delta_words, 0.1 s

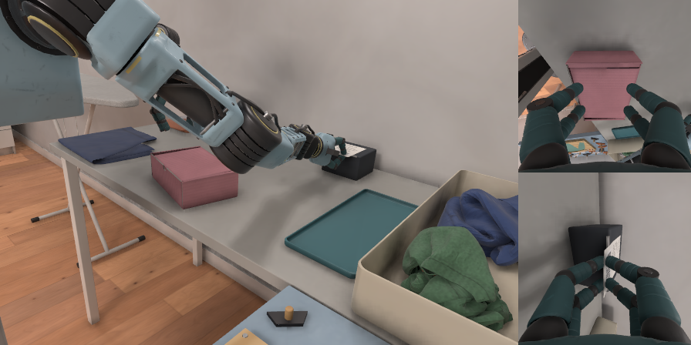R 236 327 979, 62 34 71, 22 -94 26, 0, tips 19 -4 129, 19 8 129, -19 7 131, -19 -5 130. L -206 256 951, 18 96 -24, 84 -2 54, 58, tips 18 37 131, 19 -37 131, -19 -37 131, -19 37 131. Base. Camera 404, 2 38 93, 100 -5 0

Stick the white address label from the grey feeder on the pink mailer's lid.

R left 9 up 10 near 10 tipaway 0t500511493i500481490m500478487r500519488 L down 2 away 1 close 3t500495500i500504500m500504500r500495500
